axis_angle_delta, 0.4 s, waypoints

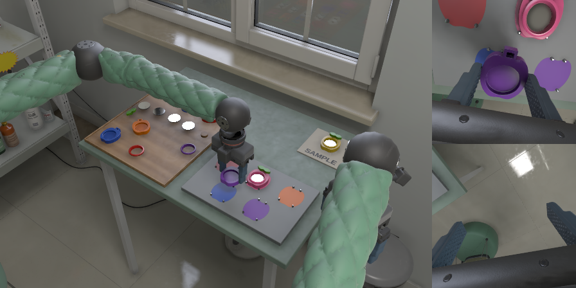R 774 -525 269, 0 0 -100, 0 -100 0, 110. L 795 -116 88, 0 0 -100, 24 -97 0, 59. Camera 274 -820 995, 41 62 -67, 82 -57 -2

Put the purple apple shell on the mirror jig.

right position: 0.0 0.0 0.0; rotation: -0.73 0.22 -0.64 0.1
left position: 1.1 -8.5 -1.6; rotation: 0.01 -0.09 1.00 4.4; gripper: 5.5
